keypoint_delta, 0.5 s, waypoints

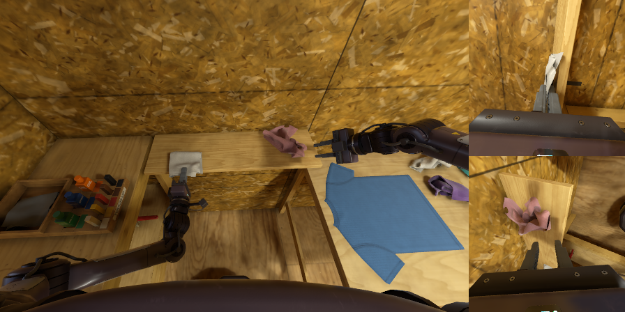R 313 524 439, -51 74 43, 9 55 -83, 30. L -201 618 408, -5 0 100, 0 100 0, 3. Base. Head 0 52. Camera 1636, 0 79 62, 100 0 0

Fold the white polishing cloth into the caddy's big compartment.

R500500500500500500500500500 L496490500506504500506513501 B500500500 E500500
